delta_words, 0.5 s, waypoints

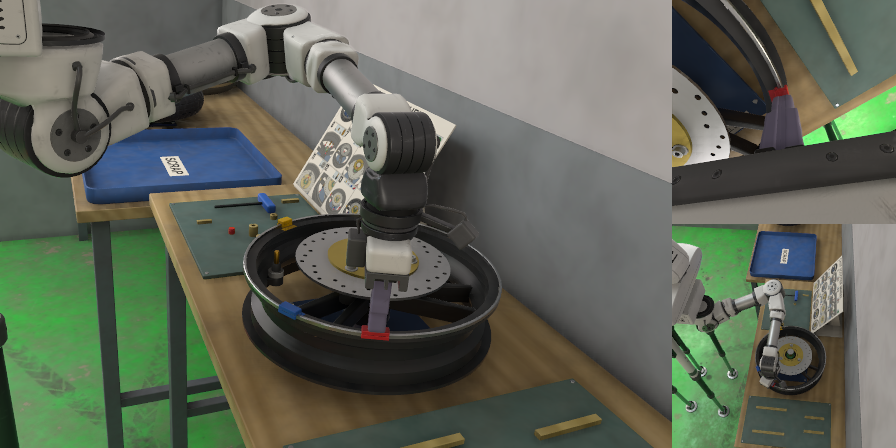R 85 412 665, 0 100 0, -3 0 -100, 0. Base. Camera 541, 3 40 92, 100 -8 0

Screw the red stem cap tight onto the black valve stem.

R left 25 up 34 away 50 ccw 4 open 25 B500500500
